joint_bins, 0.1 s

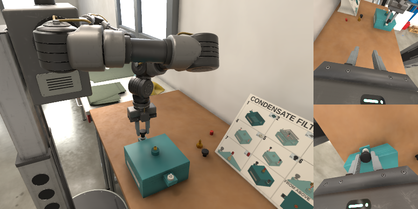R joints 86 15 -119 135 -71 -23 -60, 311 -154 938, -1 -1 -100, 100 -5 0, 30. L joints 80 61 -103 100 -29 36 48, 487 240 1035, -2 -85 -53, -100 1 1, 40. Torso joints 853. Base. Camera 81 -813 1454, 36 80 -48, 91 -41 0

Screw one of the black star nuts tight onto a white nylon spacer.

127 128 128 128 128 128 164 57 128 128 128 128 128 128 128 93 128 128 128 128
